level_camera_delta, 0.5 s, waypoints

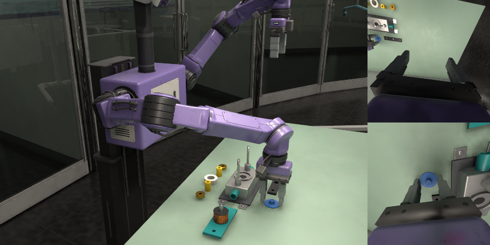R 251 587 915, 0 100 0, -90 0 44, 43. L 343 216 1314, 0 100 0, 47 0 88, 94. Base. Camera 609, -1 35 94, 100 3 0

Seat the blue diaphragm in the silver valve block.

R500501499500500500468 B500500500
